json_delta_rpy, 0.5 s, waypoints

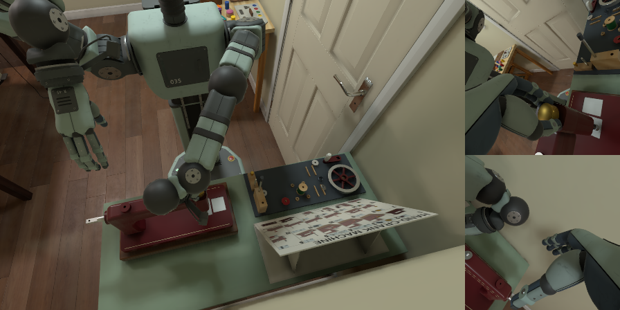R 438 -187 478, 0 0 -100, 100 0 0, 81, tips 13 -10 103, 18 89 104, 3 90 105, -11 90 102. L 471 -29 239, -2 2 -100, 81 -58 -2, 20, tips 12 -18 104, 20 -50 105, 6 -51 105, -9 -36 47. Base. Camera 750 -7 849, -52 13 -85, 24 97 0

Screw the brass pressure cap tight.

{"right": {"position": {"x": -0.6, "y": 0.6, "z": 0.4}, "rotation": {"roll": -0.1, "pitch": 0.0, "yaw": 0.0}}, "left": {"position": {"x": -0.3, "y": 0.7, "z": 0.4}, "rotation": {"roll": 0.0, "pitch": 0.0, "yaw": 0.1}, "grip": 0.32, "thumb": {"thumb_x": -0.3, "thumb_y": 3.7, "thumb_z": 0.2}, "index": {"index_x": 0.1, "index_y": -2.9, "index_z": 0.1}, "middle": {"middle_x": -0.1, "middle_y": -3.2, "middle_z": 0.3}, "ring": {"ring_x": 0.0, "ring_y": -0.1, "ring_z": 0.0}}, "base": {"forward": 0.0, "left": 0.2, "turn_left": 0.0}}
